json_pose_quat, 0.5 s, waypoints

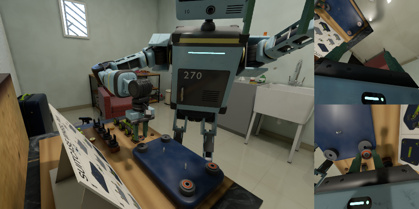R 400 -250 116, 0 0 -100, 76 -65 0, 32. L 485 117 512, 0 0 -100, 0 100 0, 110. Base. Camera 929 -75 439, -93 -19 -31, -21 98 3
{"right": {"position": [0.400, -0.250, 0.116], "rotation": [0.001, -0.908, -0.419, 0.001], "gripper": 0.032}, "left": {"position": [0.485, 0.117, 0.512], "rotation": [0.000, -0.001, 1.000, -0.001], "gripper": 0.110}, "base": [0.000, 0.000, 0.000]}

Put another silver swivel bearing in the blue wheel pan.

{"right": {"position": [0.401, -0.243, 0.102], "rotation": [0.000, -0.907, -0.420, 0.001], "gripper": 0.028}, "left": {"position": [0.484, 0.117, 0.513]}}
